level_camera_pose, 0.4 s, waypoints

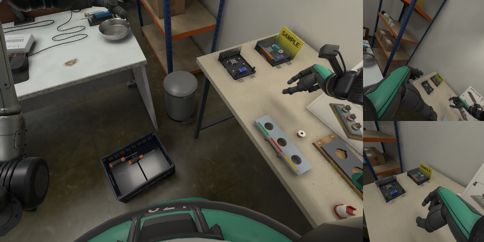R 348 425 383, -40 87 29, 58 -1 82, 19, tips 14 23 124, 15 70 125, 6 44 74, -10 40 66, -21 39 59. L -108 187 400, 93 36 -7, -5 -7 -100, 96, tips 15 12 123, 21 -106 124, 4 -106 125, -13 -107 122, -28 -104 102. Base. Camera 524, 1 86 51, 100 -1 0
R587606346460587529558499582019t500500500i500500500m500500500r500500500l500500500 L473547350593536493495493400096t500500500i500500500m500500500r500500500l500500500 B500500500

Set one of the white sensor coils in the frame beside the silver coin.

R602612320457588519540500591019t500501500
